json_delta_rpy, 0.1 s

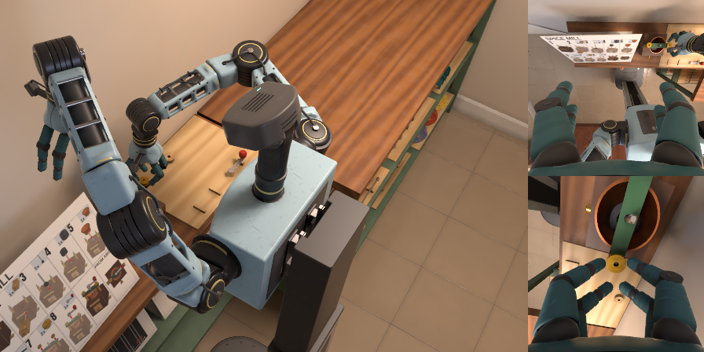R 452 -90 165, 0 0 -100, 96 29 0, 27, tips 19 -21 130, 19 22 131, -19 12 127, -19 -12 127. L 376 212 583, 0 0 -100, 0 -100 0, 112, tips 19 66 131, 19 -66 131, -19 -66 131, -19 66 131. Base. Camera -318 835 1572, 27 -59 -76, -85 -51 9

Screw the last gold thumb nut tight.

{"right": {"grip": 0.27, "middle": {"middle_x": 0.0, "middle_y": 1.3, "middle_z": 0.2}, "ring": {"ring_x": 0.0, "ring_y": -1.5, "ring_z": 0.2}}}
